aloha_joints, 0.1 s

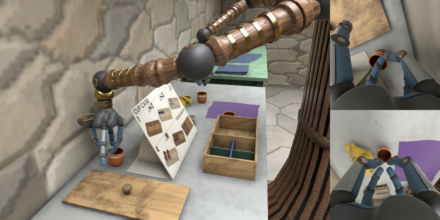R joints 82 92 -119 125 75 -65 -79, 470 -437 133, -1 2 -100, -57 82 2, 21, tips 0 -20 179, 21 0 179, 0 20 179, -21 0 179. L joints 31 70 -95 59 66 -84 -136, 816 312 60, -4 21 -98, 98 21 0, 0, tips 0 8 178, 117 0 177, 0 -9 178, -117 0 177. Torso joints 429. Base. Camera 420 1217 624, 16 -91 -38, -99 -16 -3
[0.545, 1.222, -1.658, 1.032, 1.147, -1.464, -2.370, 0.00, 0.000, 0.008, 0.178, 0.117, 0.000, 0.177, 0.000, -0.009, 0.178, -0.117, 0.000, 0.177, 1.427, 1.602, -2.079, 2.176, 1.305, -1.128, -1.376, 0.11, 0.000, -0.020, 0.179, 0.021, 0.000, 0.179, 0.000, 0.020, 0.179, -0.021, 0.000, 0.179, 0.429, 0.000, 0.000, 0.000]

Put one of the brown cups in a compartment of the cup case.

[0.546, 1.222, -1.658, 1.032, 1.147, -1.464, -2.369, 0.00, 0.000, -0.015, 0.162, 0.117, 0.000, 0.177, 0.000, 0.025, 0.152, -0.117, 0.000, 0.177, 1.430, 1.603, -2.080, 2.172, 1.302, -1.127, -1.381, 0.11, 0.000, -0.020, 0.179, 0.021, 0.000, 0.179, 0.000, 0.021, 0.179, -0.021, 0.000, 0.179, 0.429, 0.000, 0.000, 0.000]
